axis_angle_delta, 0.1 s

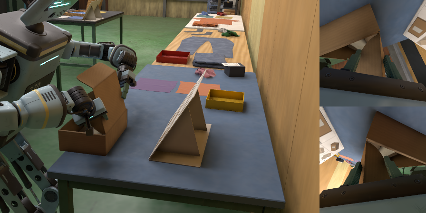R 412 -172 134, 5 77 -64, -83 -33 -45, 58. L 422 95 137, -1 -77 -63, 81 -38 44, 57. Base. Camera 813 -1401 662, -13 93 -34, 99 15 3

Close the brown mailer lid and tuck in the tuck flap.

right position: 0.0 0.0 -0.1; rotation: -0.94 0.03 0.35 0.1; gripper: 5.7
left position: 0.0 0.0 -0.1; rotation: 0.74 -0.08 -0.67 0.1; gripper: 5.7
base: 0.0 0.0 0.0
